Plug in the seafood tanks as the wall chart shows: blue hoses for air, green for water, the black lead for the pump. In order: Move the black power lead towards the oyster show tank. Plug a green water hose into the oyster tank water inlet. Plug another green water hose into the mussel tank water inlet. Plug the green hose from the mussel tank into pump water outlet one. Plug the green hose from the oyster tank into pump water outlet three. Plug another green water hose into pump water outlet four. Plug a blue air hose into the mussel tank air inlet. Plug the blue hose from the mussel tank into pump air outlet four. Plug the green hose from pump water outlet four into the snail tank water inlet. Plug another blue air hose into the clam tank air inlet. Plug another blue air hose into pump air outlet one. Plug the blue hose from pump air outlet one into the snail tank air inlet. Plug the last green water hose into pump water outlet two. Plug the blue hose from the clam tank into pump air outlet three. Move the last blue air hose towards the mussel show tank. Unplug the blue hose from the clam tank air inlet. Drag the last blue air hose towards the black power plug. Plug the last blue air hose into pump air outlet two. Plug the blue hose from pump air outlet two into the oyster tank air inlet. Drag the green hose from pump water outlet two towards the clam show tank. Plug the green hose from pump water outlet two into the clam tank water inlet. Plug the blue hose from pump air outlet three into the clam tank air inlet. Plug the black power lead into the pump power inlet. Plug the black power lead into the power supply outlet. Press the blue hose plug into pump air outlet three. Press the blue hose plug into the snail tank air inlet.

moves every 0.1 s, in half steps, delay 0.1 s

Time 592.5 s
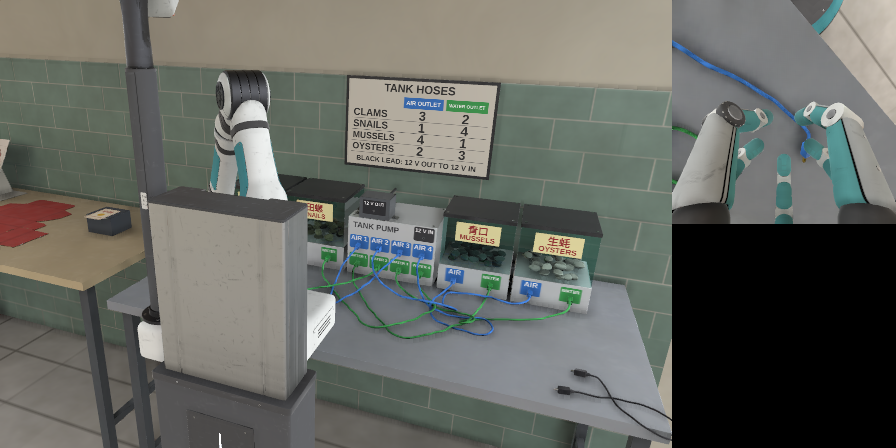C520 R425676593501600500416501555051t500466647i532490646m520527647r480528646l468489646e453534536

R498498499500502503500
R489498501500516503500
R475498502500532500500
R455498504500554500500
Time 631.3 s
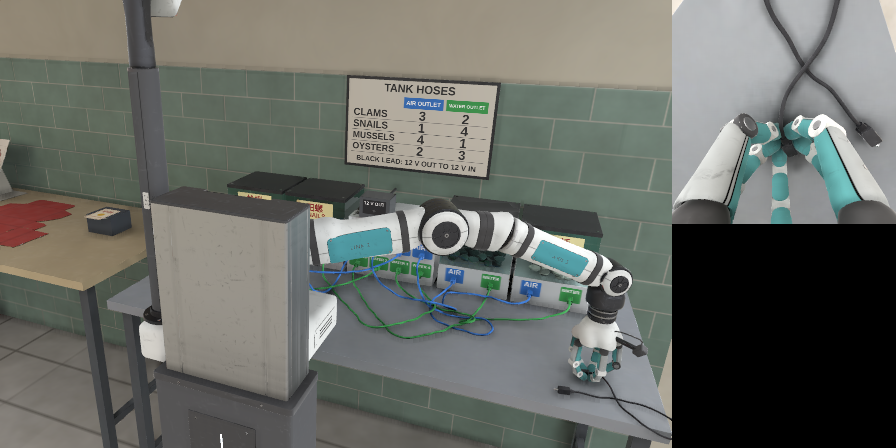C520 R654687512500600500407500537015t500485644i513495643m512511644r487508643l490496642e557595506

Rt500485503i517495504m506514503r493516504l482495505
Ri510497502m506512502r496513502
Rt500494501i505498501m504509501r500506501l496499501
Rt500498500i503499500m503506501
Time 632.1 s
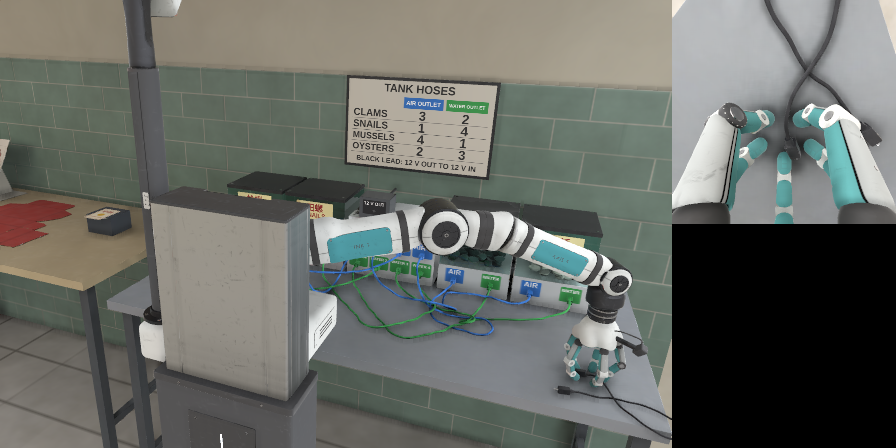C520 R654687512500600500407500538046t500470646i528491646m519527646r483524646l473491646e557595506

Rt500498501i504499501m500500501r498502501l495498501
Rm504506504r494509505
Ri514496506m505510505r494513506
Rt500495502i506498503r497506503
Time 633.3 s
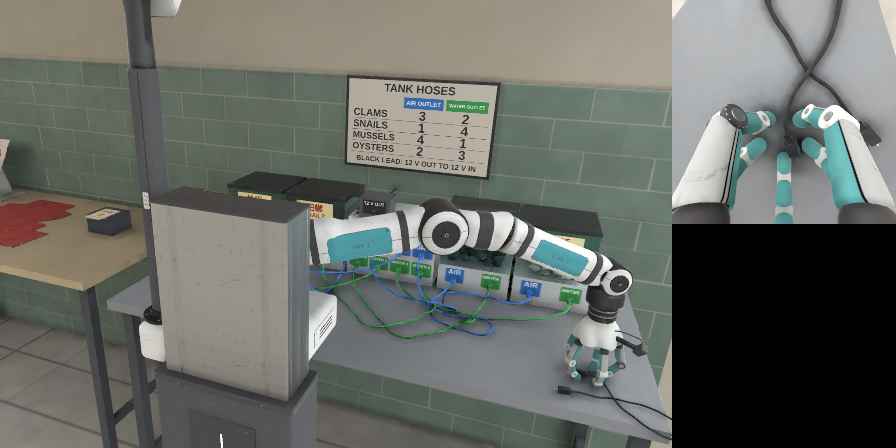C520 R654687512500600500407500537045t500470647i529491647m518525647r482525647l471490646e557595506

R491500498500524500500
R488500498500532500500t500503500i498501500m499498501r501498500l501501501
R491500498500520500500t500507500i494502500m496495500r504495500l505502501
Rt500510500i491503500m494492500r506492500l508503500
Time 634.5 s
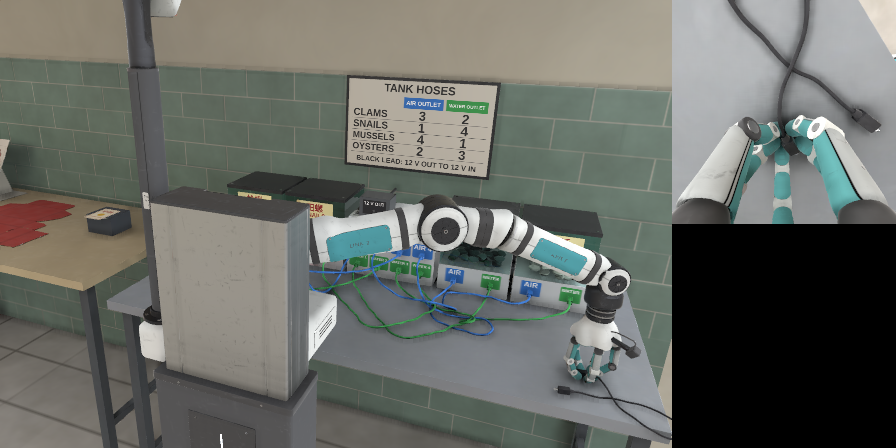C520 R653687511500600500415500553015t500488646i514496646m513514647r488510646l490497644e556593506

R497500500t500513492i481507487m484482486r517485486l516505489
Rr516486487
Rt500508495i485505490
hold
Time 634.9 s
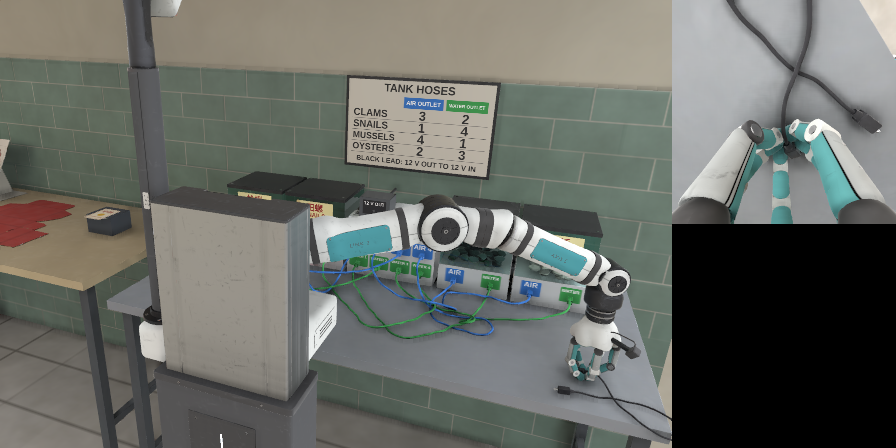C520 R653687511500600500415500553008t500494643i509497643m514510646r489507645l492496642e556593506

R497496500l514506491
R497488500i484505489
R493474502498502499500t500505496i488504492m485488490r512491491l509505494
R484458510498506499500t500505497i490503493m486489491r511492492l508504495
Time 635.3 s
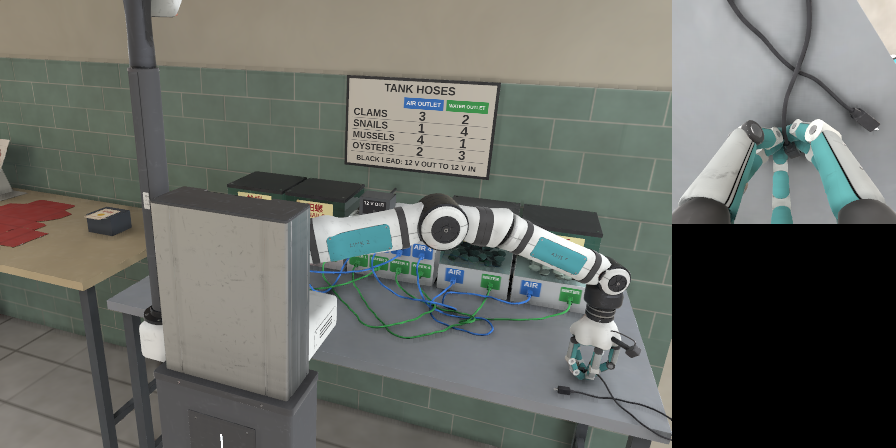C520 R653686512500600500415500553008t500493643i509497644m514511646r489507645l492496643e556592506

R469446524501512498500t500505497
R448438540500518500500r512492492
R431436554500524500500t500506496i488504493r513491491l511504494
R424436566500526500500t500508495i486504491m485487489r514489490l513505492
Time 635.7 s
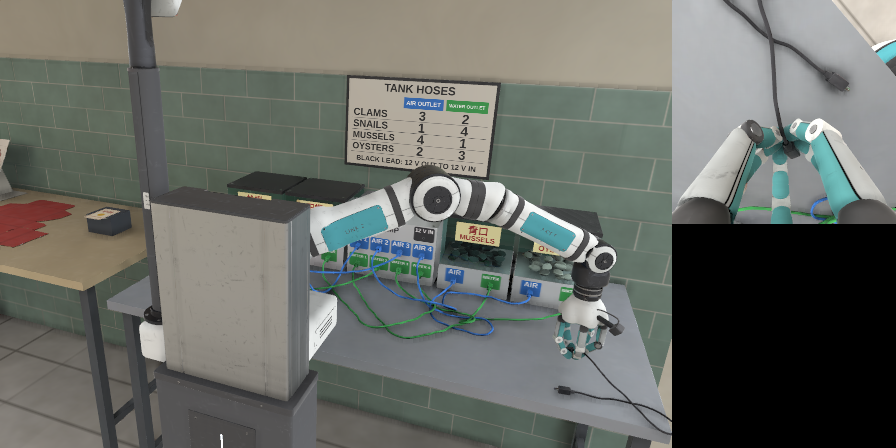C520 R647676517501600500420501560010t500492644i510497644m513511646r488507645l491496643e551577509

R420440571502528501500t500509494i484505489m484485487r515487488l515506490
R419444575502530501500t500510493i483505488m483484486r516487487l516506489
R420446577502530501500
R419446578500530503500l516506490
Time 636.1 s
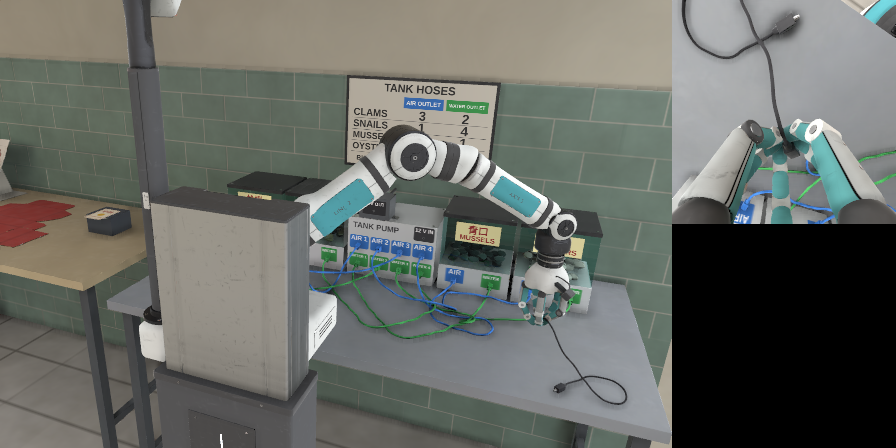C520 R628662534501600500437501577009t500493643i510497644m513510646r488507645l491496643e538558515

R419446578502530501500
R420448579503528500500
R422456578506528500500
R419468578510528501500
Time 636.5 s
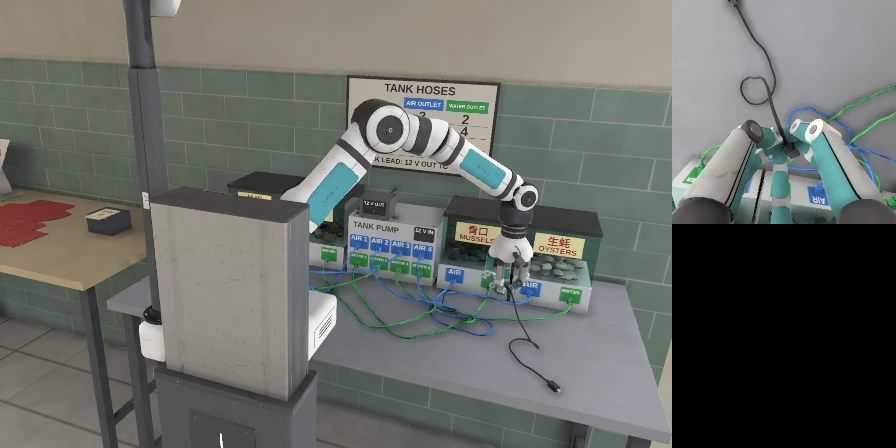C520 R611651552502600501455500589009t500493643i510497644m513510646r488507645l491497643e524546520

R419476578513528500500
R420484579514528499500
R420490579513526497500
R419492578513526500500
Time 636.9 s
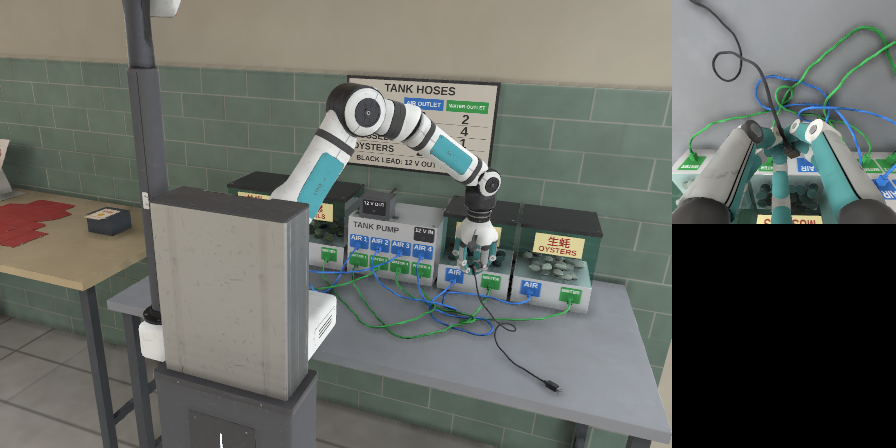C520 R593647570505599509475492597009t500493643i510497644m513510646r488507645l491497643e512538522

R419492578514526502500
R420492579514526502500
R422492578514526502500
R426494576514526502500
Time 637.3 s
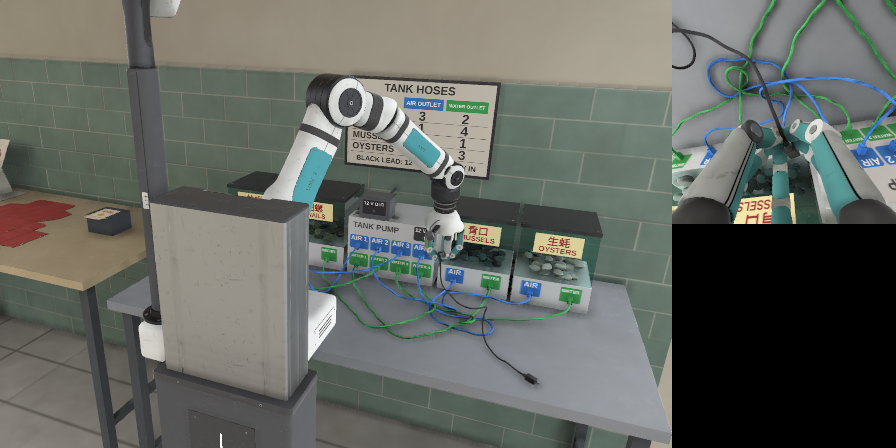C520 R576646588507598517495483598009t500493643i510497644m513510646r488507645l491497643e501534524

R435500571514524502500
R455510564512520502500
R476520553512516502500
R497530541509510502500
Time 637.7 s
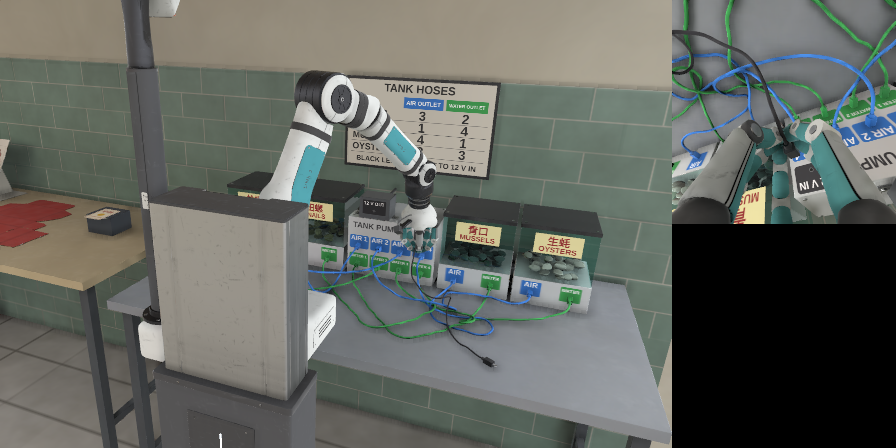C520 R564647604511596525512474596009t500493643i510497644m513510646r488507645l491497643e496533527

R508532530506506500500
R509524521
R504512511503500500500
R503504503
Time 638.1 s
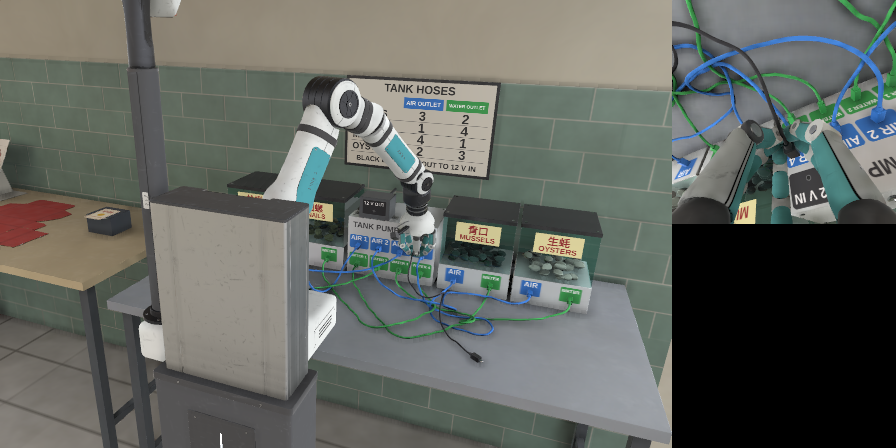C520 R565653611512596527516471594009t500493643i510497644m513510646r488507645l491497643e499536532

R501500498
hold
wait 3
R501498496
hold
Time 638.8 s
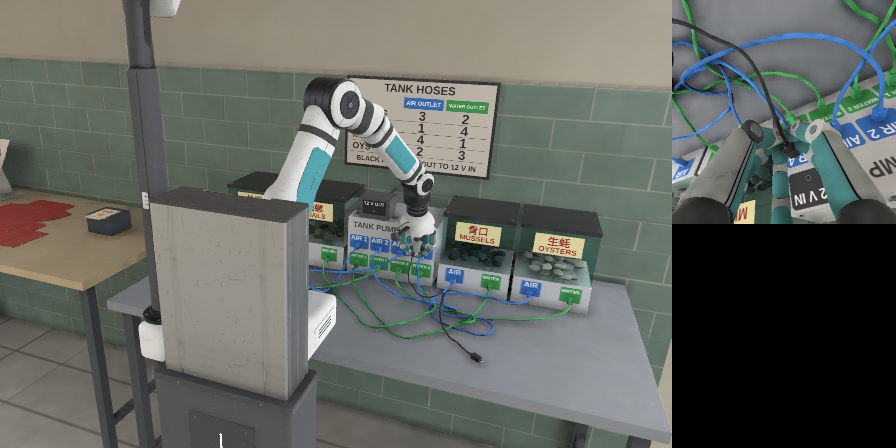C520 R566653611511595528516470594009t500493643i510497644m513510646r488507645l491497643e500536533

hold
hold
R507488519504506501500
R515480538507512504500
R517484543506508502500
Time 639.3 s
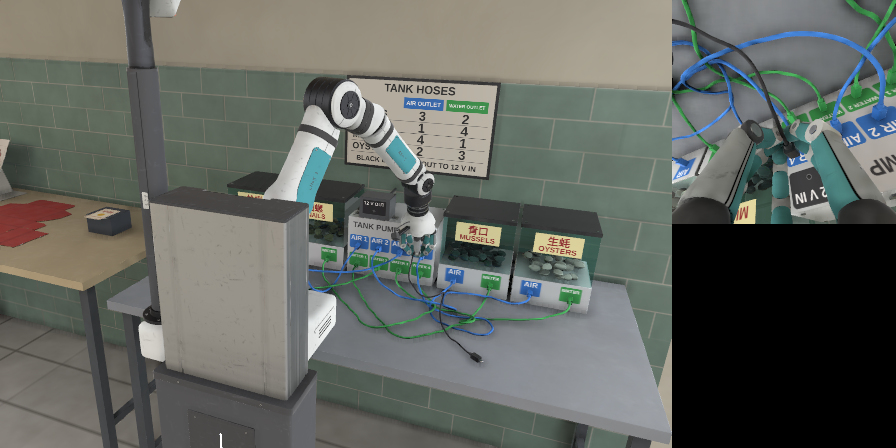C520 R566653612512595529517469594009t500493643i510497644m513510646r488507645l491497643e500536533

R513492537
R509498526
R507500519
R505502512
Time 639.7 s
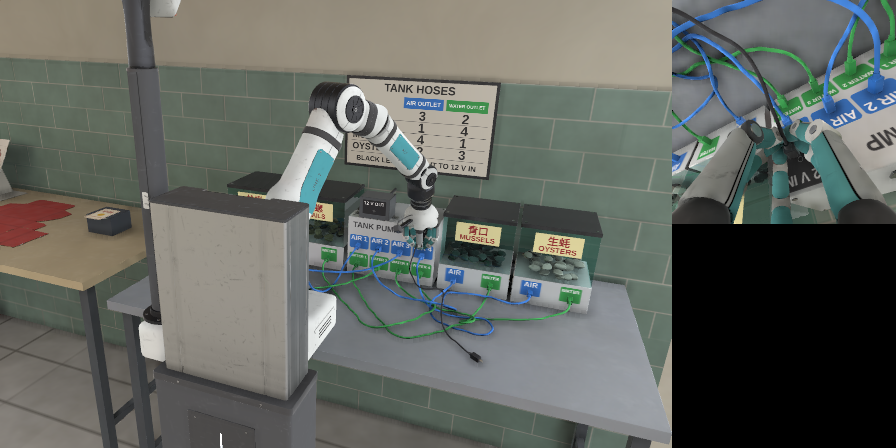C520 R570651621512594531521467592009t500493643i510497644m513510646r488507645l491497643e503539537

R504500508
R502492504504500498500
R502484501507500498500t500509494i483505489
R502480501507502498500
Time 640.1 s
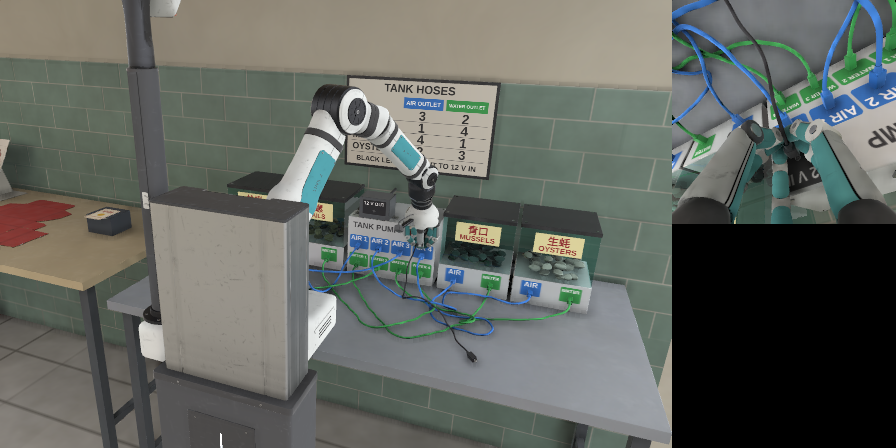C520 R570651623512594532521466592008t500493643i510497644m513510646r489506645l492496643e503540538

R502482501505500497500
R502486504504500498500
R503492505504500498500
hold
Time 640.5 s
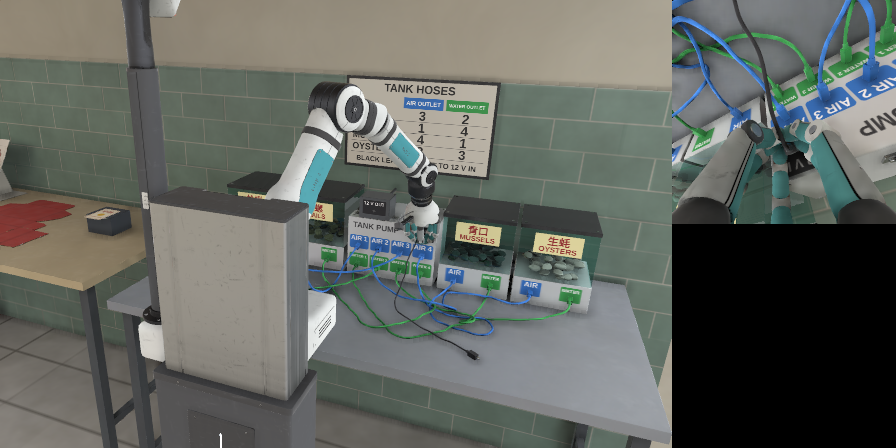C520 R571648624513593535521463591008t500493643i509497644m513508645r489507645l491496643e502539537

hold
R500500503
hold
hold
R500498503510500498500t500507495i487505491m485490490r515490490l512505491
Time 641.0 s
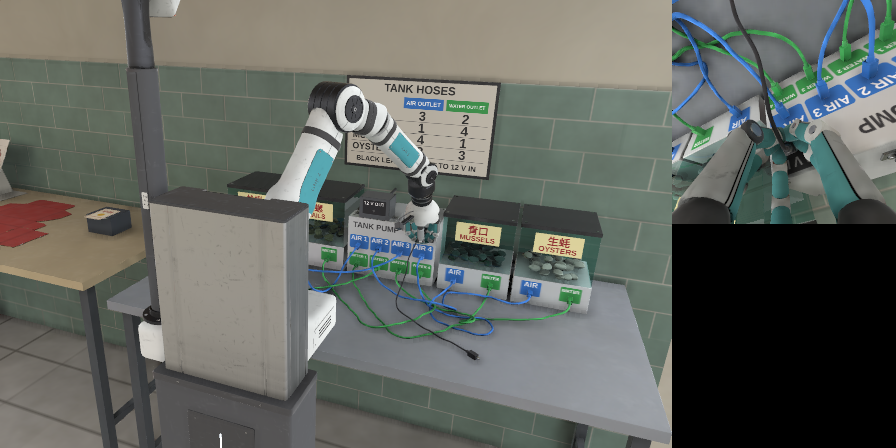C520 R571648624514592536520462590008t500493643i509497644m513507645r488506645l491496644e502539537

R502494501518500494500t500501499i496503497m491498496r510498496l503503497
R501494498515500494500t500497501i502501500m495502499r507502499l497502501
R500496497508500496500m494502499r508502499
R502498504504500498500t500498501i501501500
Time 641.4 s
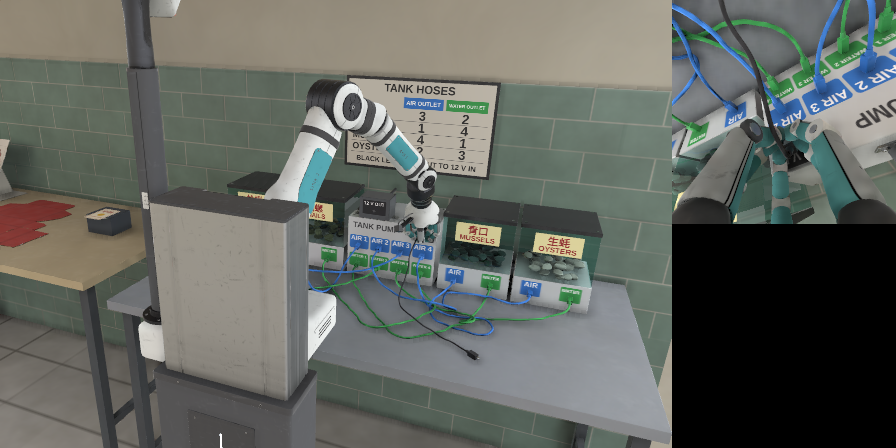C520 R571647624517588544519454587010t500491644i511497644m514509645r488508646l489496644e501537534

R505498512
R505500512
R504500511
Ri498502500
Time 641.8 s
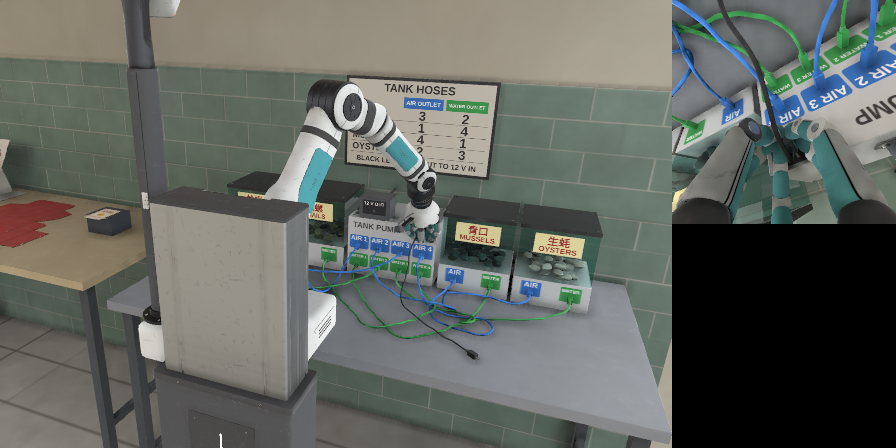C520 R572646626517587545519452586011t500489645i513496645m515510646r489507645l487495645e501538535

R502502507l500504499
R502502507500500500500l500504499
Rt500501500r507503500l500504499
Rl500504499
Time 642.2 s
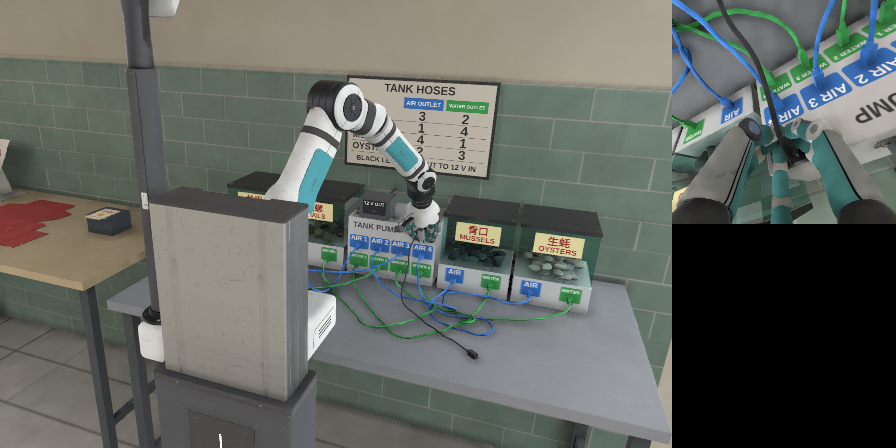C520 R572646626518587546519451585011t500489645i512496646m515510646r490505645l487494645e502538535

R502502504
R500502500i497501498l500504499
R496502492
R491504482496500502500t500502499i495502498m491497497r509501498l503505498
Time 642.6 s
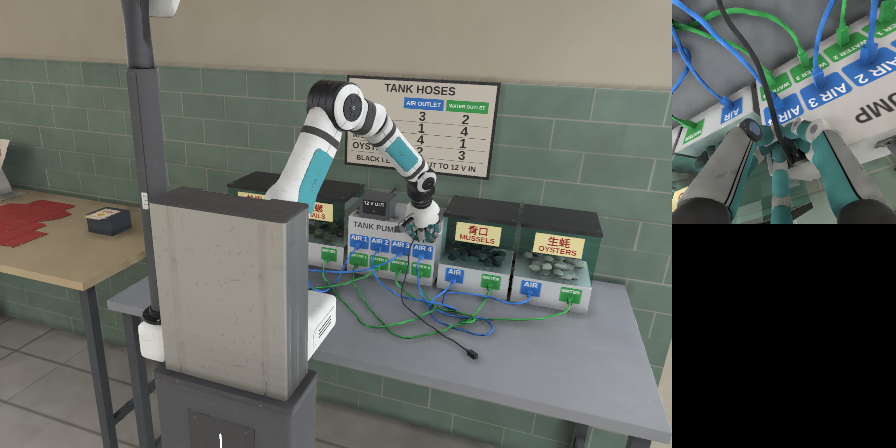C520 R572646626518587546519451585011t500489645i512496646m515510646r490505645l486494646e501538535

R489506473493500502500t500500499i498501499m493498498r508502498l501503499
R489508467492500504500i498501499
R487510463491500505500m492498497r507500498
R487512463489500504500
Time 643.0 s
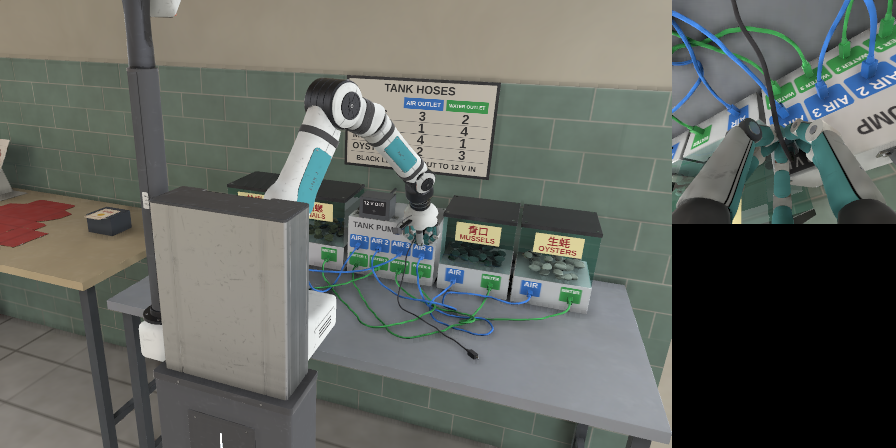C520 R570648622516589542520455587013t500489644i511497645m515512647r490509646l486496645e500537533

R487514466488500505500t500502499i495501497m490495495r508497496l503503498
R487516468488500505500t500508496i488504493m485488491r513490491l511505493
R489512473489500504500t500510495i485505491m483486489r515488489l514506491
R493508481493500502500t500502499i495501497m489494495r509496495l504503498
